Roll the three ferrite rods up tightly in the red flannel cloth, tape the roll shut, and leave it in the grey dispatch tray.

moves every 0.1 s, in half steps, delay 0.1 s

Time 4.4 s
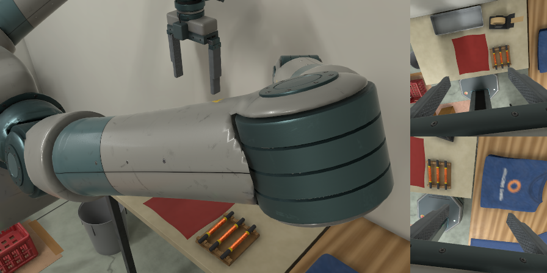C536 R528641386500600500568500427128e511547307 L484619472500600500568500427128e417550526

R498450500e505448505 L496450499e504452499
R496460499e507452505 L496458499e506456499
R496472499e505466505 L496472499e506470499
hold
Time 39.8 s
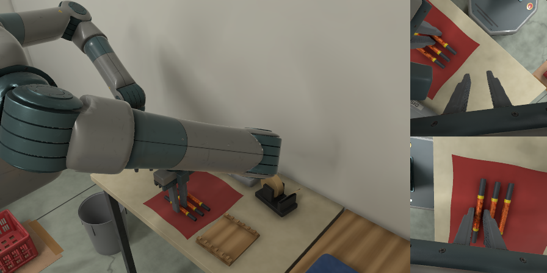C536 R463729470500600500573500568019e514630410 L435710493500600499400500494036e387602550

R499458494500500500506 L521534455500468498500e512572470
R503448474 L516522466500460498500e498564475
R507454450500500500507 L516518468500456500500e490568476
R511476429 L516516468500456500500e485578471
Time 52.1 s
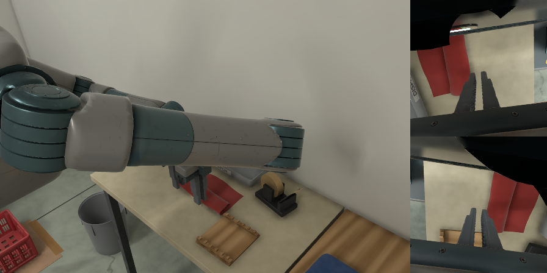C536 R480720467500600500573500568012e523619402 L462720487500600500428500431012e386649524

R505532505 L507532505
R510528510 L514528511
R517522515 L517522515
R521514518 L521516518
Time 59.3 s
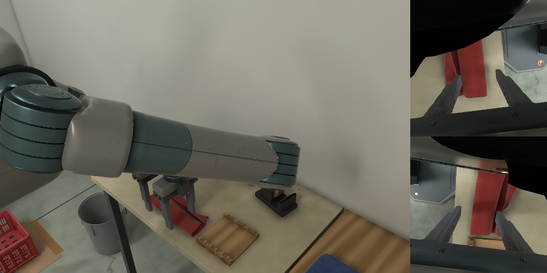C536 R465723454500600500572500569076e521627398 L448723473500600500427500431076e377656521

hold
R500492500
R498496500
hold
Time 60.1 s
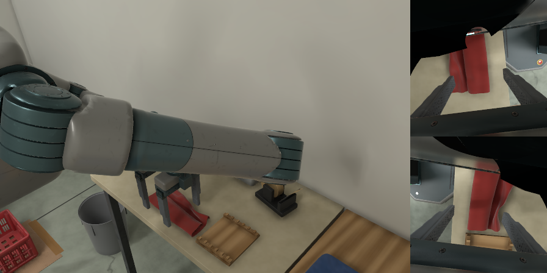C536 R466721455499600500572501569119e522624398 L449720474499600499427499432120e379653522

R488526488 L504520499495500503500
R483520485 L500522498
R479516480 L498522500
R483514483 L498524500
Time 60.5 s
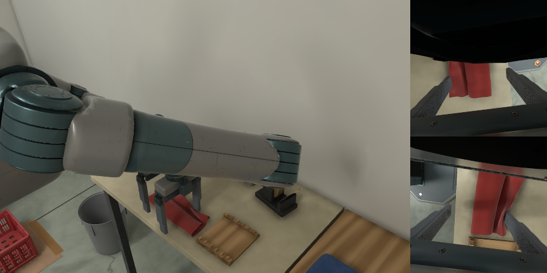C536 R464725453497600497573504568120e521626398 L450724474497600497427496432121e380654522

R491518492 L500522500500500500500
R502520502 L502522500
R505522505 L504520503
R505514505 L504514503
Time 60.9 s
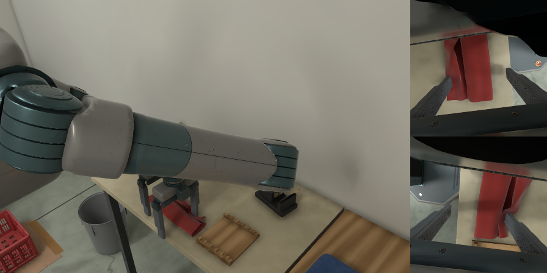C536 R463729451497600497573504568120e520629398 L450729475497600497427495432121e380656520

R505506505
R509502508 L504502503
R516502513 L503502505
R519502518 L507500507
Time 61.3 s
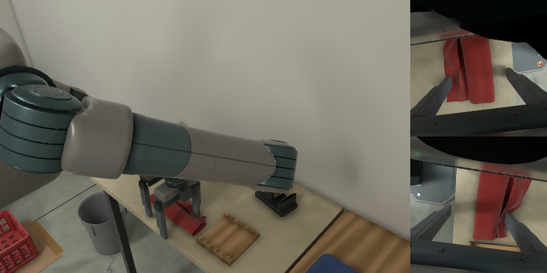C536 R465730452498600498573503568119e520629398 L451730475497600497427496431120e380656520

R523502520 L507500507
R523502520 L507500507
R523502519 L507500507
R521502518 L507500507
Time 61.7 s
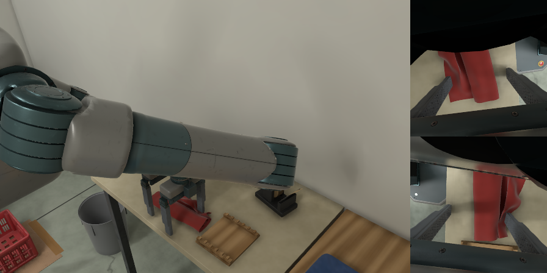C536 R468730456498600498573503568119e520628399 L452730476497600497427496432120e380656520

R521498518 L505498507
R514482513 L503482505
R503464507 L497464504
R485446493500500500500e514470503 L485446493502500498500
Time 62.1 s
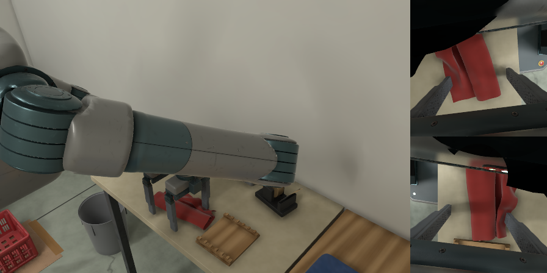C536 R472729459498600498573503568120e520627400 L453728477497600497427496432121e381655520

R468442476503500496460 L469442478503500496460
R451456458 L452456461505500495500
R439478446505500495460 L440478450505500497460e462536477
R439494446503500496460 L440494448502500498460e456550461
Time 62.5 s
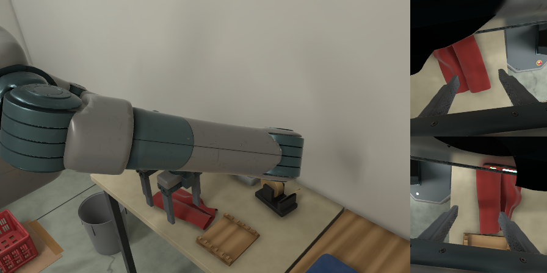C536 R466720455499600499573501568079e522623399 L448720474500600499427499431079e379654522

R450500454500500498460 L451498456502500498460e459548458
R468498474500500500460 L473498473500500500473e476528473
R484500487500500500483 L486500487500500500500
hold
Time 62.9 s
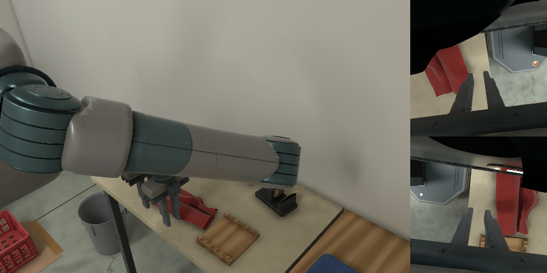C536 R458720448500600500573499568022e521627397 L441719467500600500427500431022e372661516

hold
hold
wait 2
R521498518500494500497 L519498516500494500500
R546498537500488500500 L540500536500488500503
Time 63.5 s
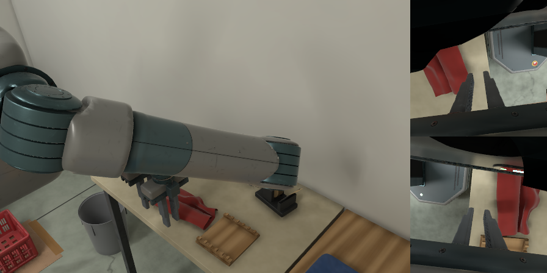C536 R458720448500600500573499568022e521627397 L441720467500600500427500431022e372662516

R569498554500482502500 L560498552500482500500
R577498559500480502497 L567500557502480500500
R578496561500480500500 L569498557502480500500
R574500561500480500500e507462526 L567502557502480498500
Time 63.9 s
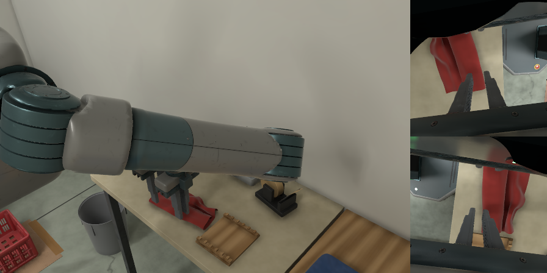C536 R470720457499600500565501576016e523620400 L451720475500600500435500424025e378660516

R565516553500484500500e499480526 L556518551500484498500
R555534545 L543536541
R533548529 L524548523
R514550515 L510548510
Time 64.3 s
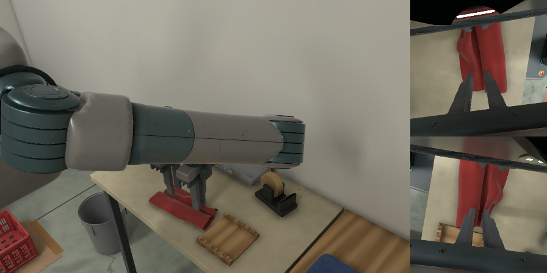C536 R481724466499600499559501581016e523619403 L460724484500600500441500419025e382659515

R504542503 L500540502
R500528500 L498528500
R500516500 L498516502
R504510503500500498507 L502508502500500500503
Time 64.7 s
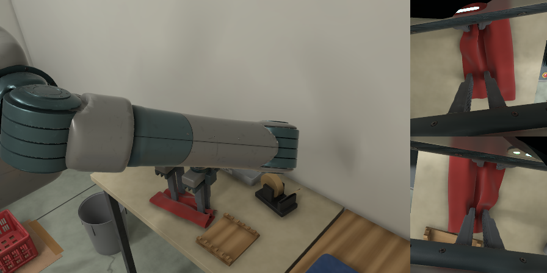C536 R482730467499600500559501581016e521622404 L461730485500600500441500419025e381660514

R505508505
R507508507500498498509 L502508502502500500504
R509508508 L503506505
R507508507500500498507 L501506504502500498504
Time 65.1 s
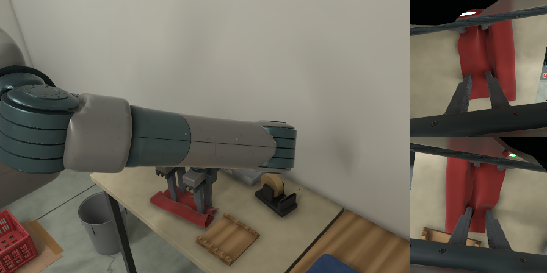C536 R483730469499600499558501581030e520622405 L461730485500600500441500419032e382660514

R509508508 L503506505
R507508505502500498507 L501506504500500500503
R509508508502500498500 L503506507
R507508505502500498507 L501506504502500498504
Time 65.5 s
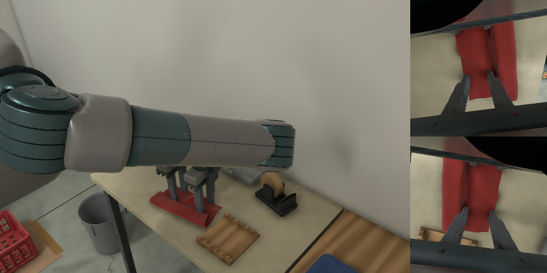C536 R484730470499600499558501581045e520622406 L462730486499600499441499419039e382659514

R509508508 L501506504502498498500
R507508505500500498507 L501506504502500498503
R507506505
R504502503 L500502502
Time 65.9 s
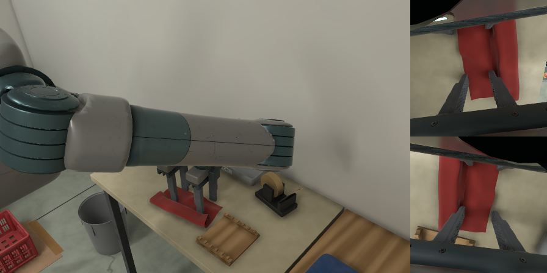C536 R485730471499600499558502581059e520622406 L462730486500600500442500419046e382659514

R502486500 L500486502e502492509
R500468498 L498468502502498498504e504486513
R492444490 L491444492
R476434477502500498507 L480434478500500500513
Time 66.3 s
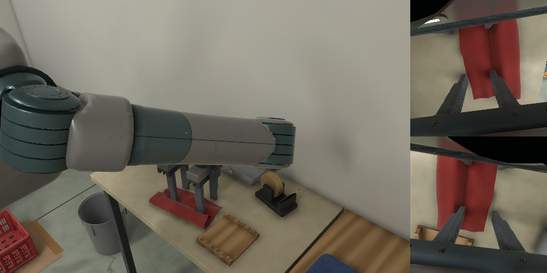C536 R485728472499600499558501581059e521619406 L463728487500600500442500419050e382658516

R455448457 L461448456
R440472440500500500509e512494480 L448472441500500500507e473534471
R440492438 L446492439e464548453
R449498448 L455500447e467548449
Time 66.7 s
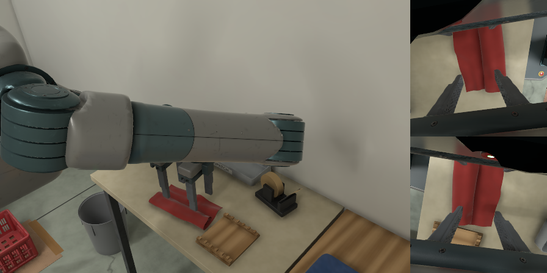C536 R478720464500600500558500581070e524617402 L456720480500600500442500419070e378662513

R467498468 L471500468e482528468
hold
R495500495
hold
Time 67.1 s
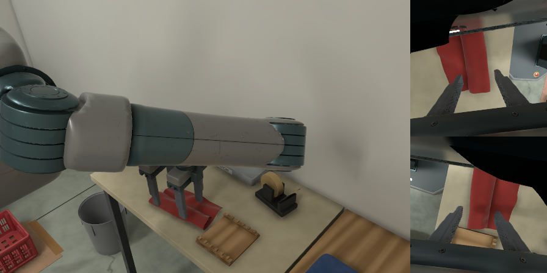C536 R473720459500600500558500581070e524618401 L452720474500600500442501419070e375665509

hold
R495510495500500500460 L495508493500500500460
R493520493500500500460 L492518488500500500460
R493528493500500500461 L492526488500500500460
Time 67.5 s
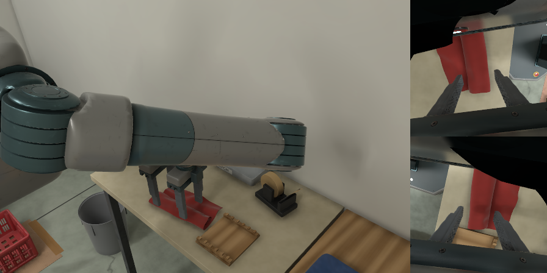C536 R473720459500600500558501581052e524618401 L452720474500600500442500419062e375666509

R496528497 L495528493500500500482
R500524502 L498526500
R501522504 L502522502
R505512507 L507514507
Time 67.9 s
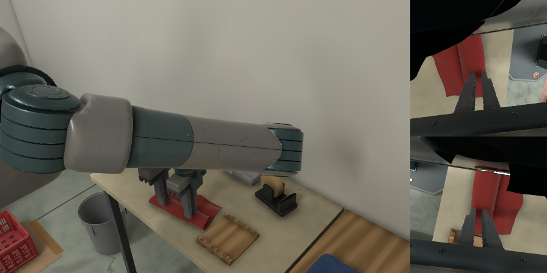C536 R472726458499600499558501581013e522622401 L451725473500600500442500419013e374667507

R508506512 L510506512
R511500516 L511500516
R513502519 L511500518
R513502517 L511500518
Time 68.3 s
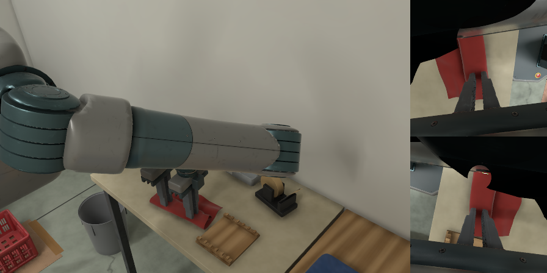C536 R474727460500600499558501581013e522622401 L452726475500600500442500419013e375667508

R513502517 L511500516
R511502516 L511500516
R512500514 L512500514
R508500512500500498497 L508500512
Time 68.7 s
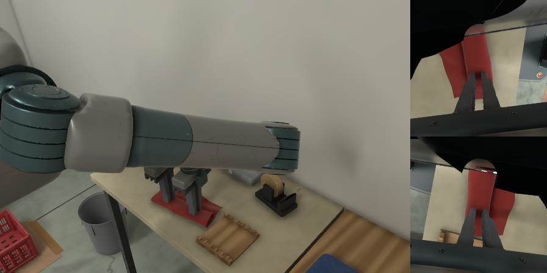C536 R476727463499600499558501581013e522621403 L455726478500600500442500419013e376665509

R505502505500500500496
hold
R498502498502500500504
R498502498
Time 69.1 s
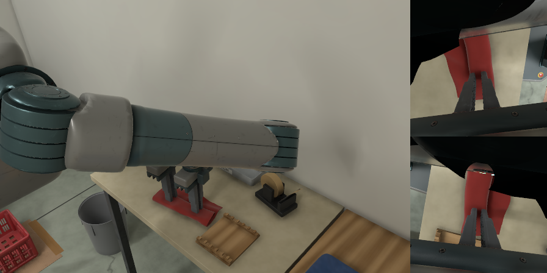C536 R477727465499600499558501581009e521621404 L456726479500600500442500419013e377665509

hold
hold
R505502507 L506500509
R513502517 L513500519
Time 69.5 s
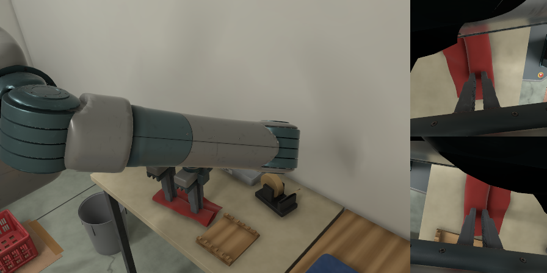C536 R477727465499600500558500581013e522621403 L456726479500600500442500419013e377665509

R518502524 L518500526
R520502526 L520500526
R520500526 L520500526
R518494524500500498512 L518496524500500500512
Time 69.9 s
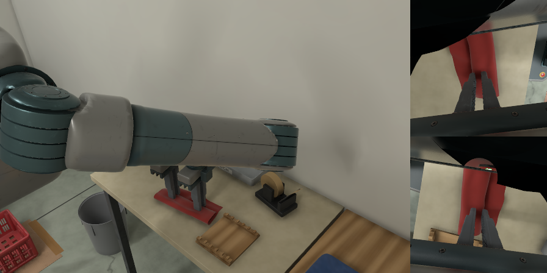C536 R480727468499600500558501581013e521621405 L458727483500600500442500419013e378664510

R508474510e504480511 L508474512
R495454493500500498540 L497454495500500500531
R478454474500500500531 L480454476
R469470460 L470470464
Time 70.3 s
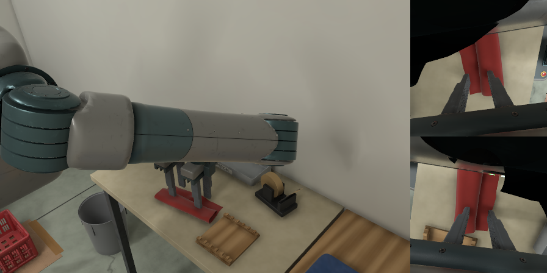C536 R481722470500600500558500581056e522617406 L460722485500600500442500419056e380662512

R474488467 L473488469
hold
hold
hold
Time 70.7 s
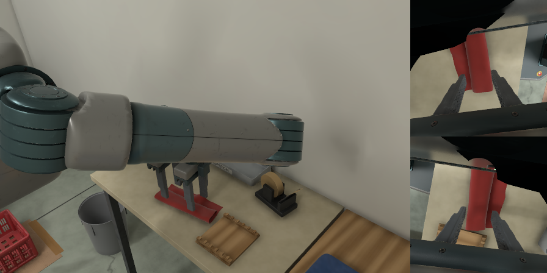C536 R478720465500600500558500581056e523617403 L457720481500600500442500419056e378663511

hold
L498498498
hold
L499498496
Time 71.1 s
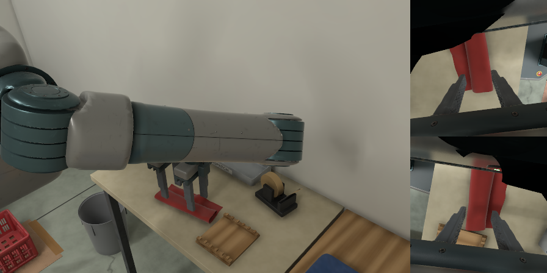C536 R478720465500600500558501581056e523617404 L457720481500600500442500419056e378663511

hold
R498498500 L498498498
hold
hold
R483504481500500500461 L483504481500500498461
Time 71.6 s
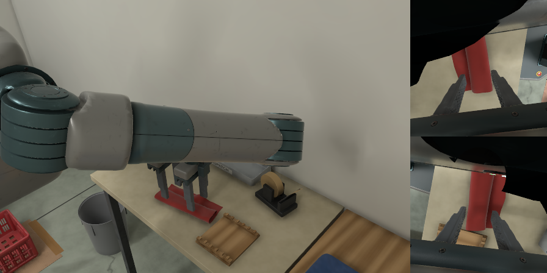C536 R478720465499600500558501581056e523617404 L457720480500600500442500419056e378663511

R472512464 L470512464
R467522457 L463524457
R472528464 L470530464
R485530481 L483530481
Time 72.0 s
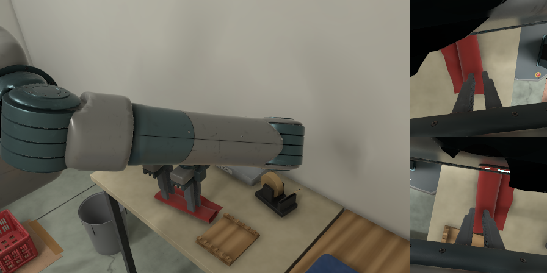C536 R474722461499600499558501581017e523619402 L453722476501600500442500419017e375666509

R495526493 L495526495
R508516512 L508516512
R516506523 L514506521
R521500530e496490520 L521500528e519484516
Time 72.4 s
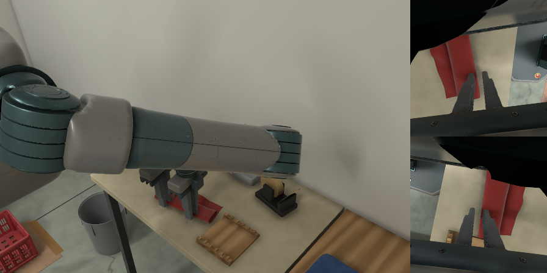C536 R473727460499600499558501581017e522622401 L452727475500600500442500419017e374667507

R523500531 L523500531
R524498533 L524498535
R526498535 L526498535
R528498538 L528498538
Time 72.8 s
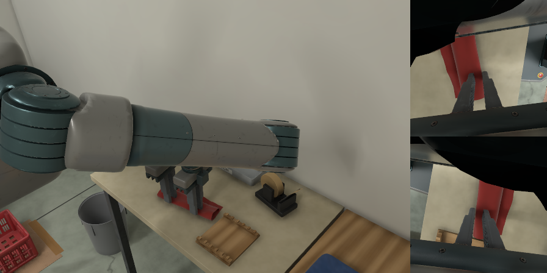C536 R477727465499600499558501581017e522621404 L456727479500600500442500419017e376665509

R529498540 L530498538
R529498540 L529498540
R531500540 L531498542
R531500540 L531500540
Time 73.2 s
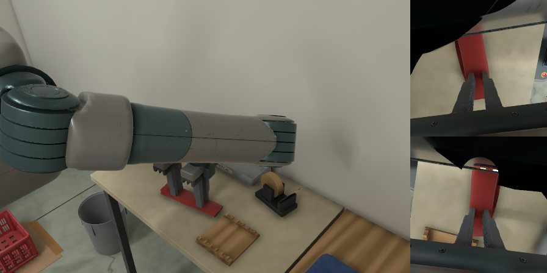C536 R483726472499600499558501581017e520620408 L461726487500600500442500419017e380662512

R531500540 L531498540
R529500540 L531498540502500500500
R528496538502500498509 L528494538502500500509
R515476519e501482514 L514476521
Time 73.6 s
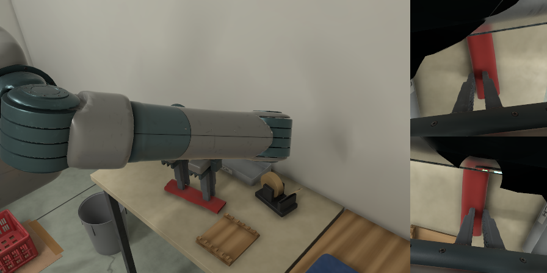C536 R488726479499600499558501581017e518619412 L467726494500600500442500419017e385659513

R497456495500500498525 L498456500500500498530
R477454471 L478456474
R465468457 L469470460
R472488464 L472488466
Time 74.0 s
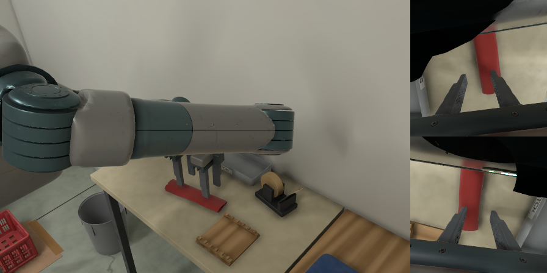C536 R488721480500600499558501581052e520615411 L467721495500600500442500419052e384658515

R486496479
hold
hold
hold
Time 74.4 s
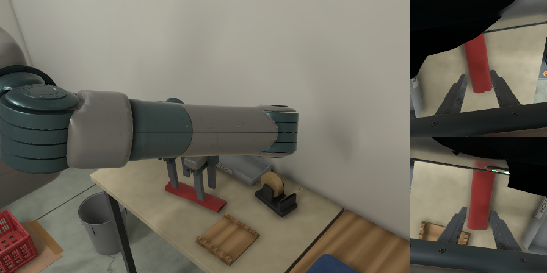C536 R485720475500600499558500581052e522615409 L464720491501600500442501419052e382659514

hold
hold
R487504483502500500460 L485504481500500500460
R479512472500500500460 L476512467500500500460
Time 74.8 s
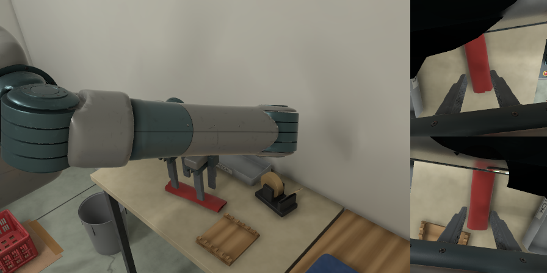C536 R485720475500600499558501581052e522615409 L464720491500600500442500419052e382659514

R476524467500500500468 L470524462500500500477
R480528474 L478530467
R488530486 L487530483
R496526497 L497526495
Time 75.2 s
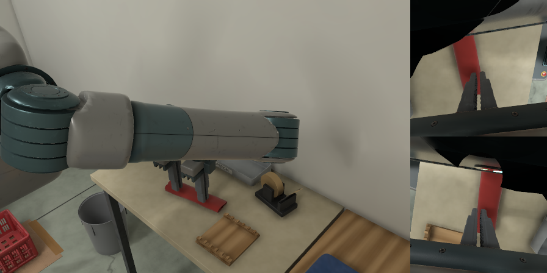C536 R482723471500600500558500581006e522618406 L460723486500600500442501419007e379662512

R510516514 L510514514
R519506528 L520506526
R526500535 L526500535
R528500538e491494525 L528500538
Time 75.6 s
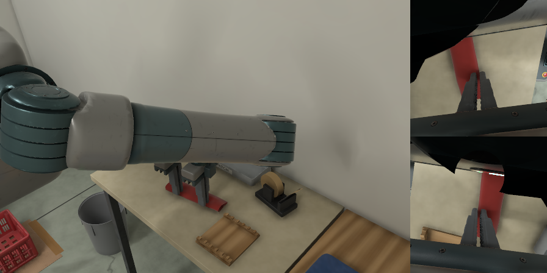C536 R483727472500600499558501581006e520620407 L461726487500600500442500419007e380662511

R528500536e491492525 L528498538
R526498535 L526498535500500500500
R525498531 L522498533
R523498531 L522498533
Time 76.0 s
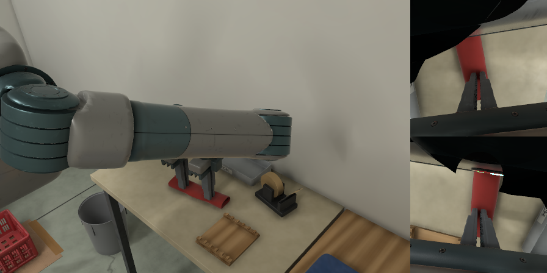C536 R487727479500600499558501581007e519619411 L466726493500600500442500419007e383660513

R523498531 L523498531
R521496528500500500513 L521496528500500500512
R513478519 L513480517
R501460504502500498537 L505462505500500500540
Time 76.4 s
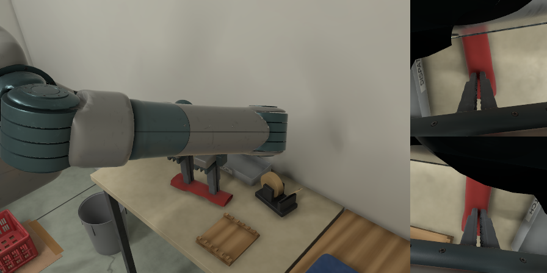C536 R491726484499600499558501581015e517618414 L470726499500600500442500419009e386658514

R486456485 L492456490502500498533
R479468472 L482466478
R482484474500500500500 L482482478
hold
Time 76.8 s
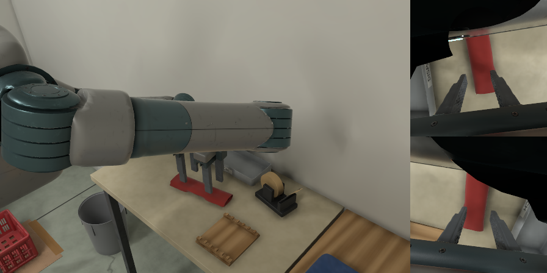C536 R490720483500600500558500581052e520615412 L469720498500600501442501419052e386657515

hold
hold
hold
hold
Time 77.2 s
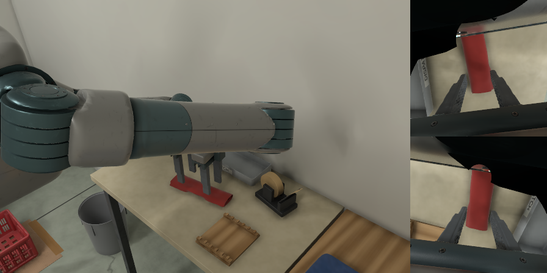C536 R490720482500600500558500581052e520615412 L469720497500600501442501419052e386657515

hold
R495508495500500500461 L495508495500500500461
R495518495 L493518493
R495524495 L493526493
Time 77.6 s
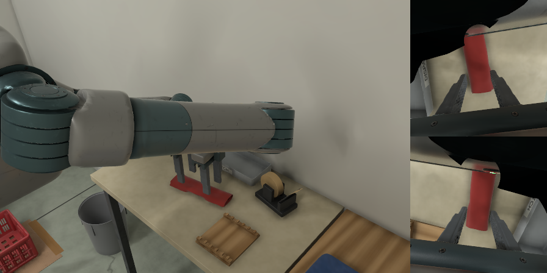C536 R489721482500600500558500581031e520616412 L468720497500600501442501419032e385658515

R498524498 L497524495
R500522500 L498522498
R502520502 L502520502
R504512509 L504514509
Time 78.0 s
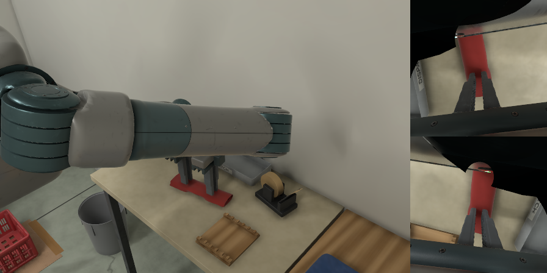C536 R489725481500600500558500581013e519618412 L468724496500600501442500419013e385658514

R509504516e491500517 L510506514
R513500519e492496519 L513500517
R516498521 L515498519e517486509
R514500521 L516498521
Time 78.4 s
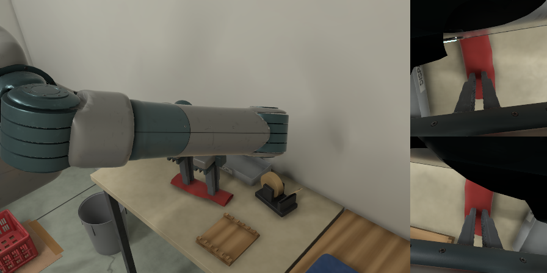C536 R491726484500600500558500581012e518618414 L470726498500600501442500419013e386658514

R516498521 L516500523
R516500523 L518500526
R522500526 L520500526
R523502531 L523500531
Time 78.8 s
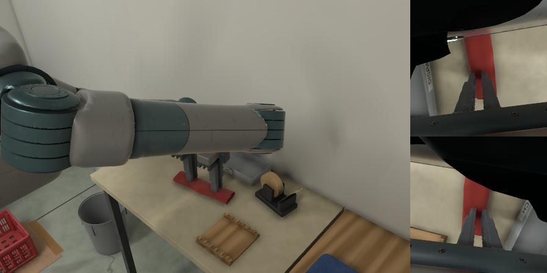C536 R494726488500600500558501581013e516618416 L473726502500600500442500419013e388656515

R523498531 L523498531500500500506
R514486523 L514478521
R506472509500500500519 L502458502500500500528
R494462491 L485454481
